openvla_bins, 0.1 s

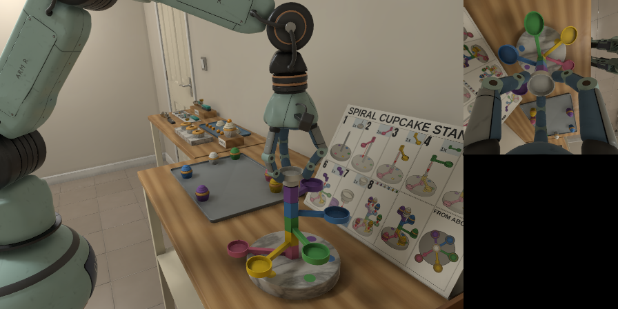R 112 30 625, 8 94 33, -91 -7 40, 43, tips 0 -28 146, 25 15 146, -27 16 146. Base. Camera 1344, -8 -94 -33

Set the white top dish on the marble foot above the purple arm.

128 130 128 129 133 130 50 128 128 128 128 128 128 128 128 128 128 128 128
